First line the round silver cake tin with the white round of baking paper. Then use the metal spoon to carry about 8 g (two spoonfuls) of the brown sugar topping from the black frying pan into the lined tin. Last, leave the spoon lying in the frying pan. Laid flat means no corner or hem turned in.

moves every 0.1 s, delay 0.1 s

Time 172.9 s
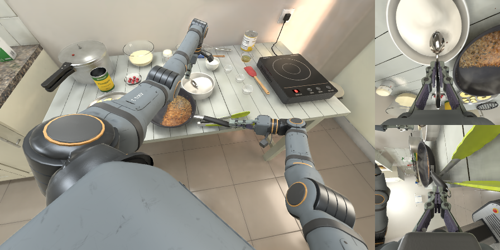C556 R552639346410531532529595490000e569592258 L501628417482598504477500403006e482577338

hold
hold
hold
L500498497
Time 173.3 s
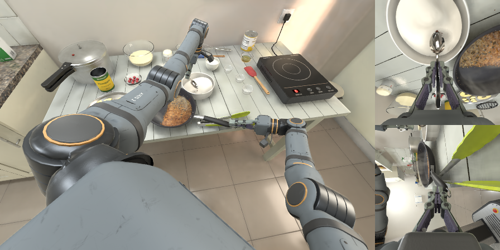C556 R552639346410531532529595490000e569592258 L502628417481598505477500403006e482577338

hold
L500498496
hold
hold
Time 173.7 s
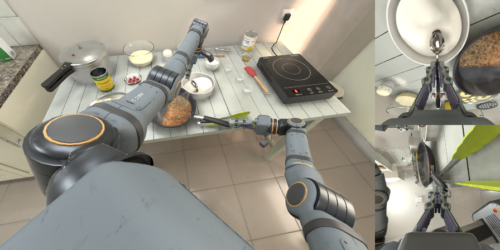C556 R552639346410531532529595490000e569592258 L502628417481598505477500403006e482577338

hold
hold
hold
hold
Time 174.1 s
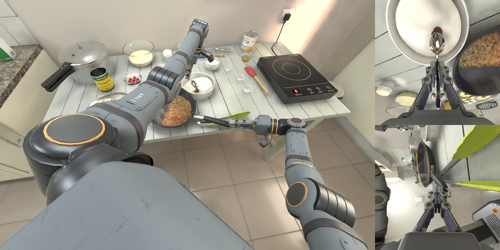C556 R552639346410531532529595490000e569592258 L502628416481598504477500403006e482577338

hold
hold
hold
hold
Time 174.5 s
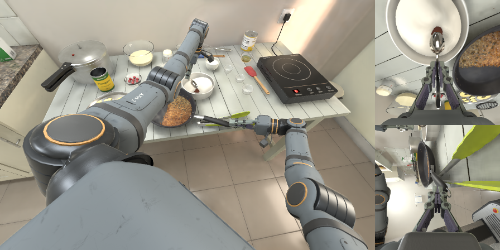C556 R552639346410531532529595490000e569592258 L502628416481598504477500403006e482577338

hold
hold
hold
hold
